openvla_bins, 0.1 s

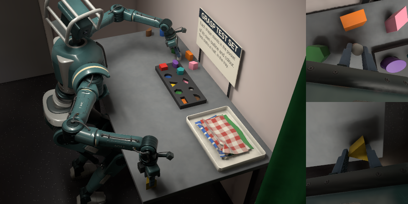R -15 321 1471, -1 75 66, 40 61 -69, 41. L 159 -295 2167, 40 72 57, -8 65 -76, 25. Base. Camera 1247, 0 -75 -66

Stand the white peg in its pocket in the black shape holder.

128 128 128 128 128 128 72 128 121 122 128 128 128 0 128 128 128
